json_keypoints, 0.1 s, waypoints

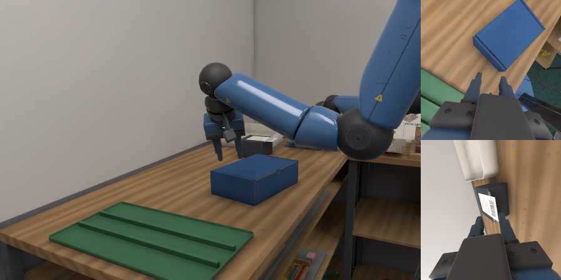R 713 -352 115, 85 18 -50, -49 -11 -87, 36. L 546 194 163, 21 -45 -87, -80 -59 11, 41. Base. Camera -20 882 394, 66 -72 -21, -74 -67 -3
{"right": {"points": [611.2, -373.8, 175.0, 726.5, -349.0, 139.2, 699.1, -355.0, 90.7]}, "left": {"points": [521.3, 247.8, 267.5, 522.3, 176.3, 166.6, 570.6, 212.1, 159.8]}, "base": [0.0, 0.0, 0.000]}

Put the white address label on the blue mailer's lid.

{"right": {"points": [620.2, -370.5, 162.4, 735.4, -345.9, 126.1, 707.9, -352.2, 77.7]}, "left": {"points": [521.7, 248.1, 267.6, 522.0, 176.9, 166.4, 570.7, 212.2, 159.8]}, "base": [-0.1, -0.4, 0.000]}
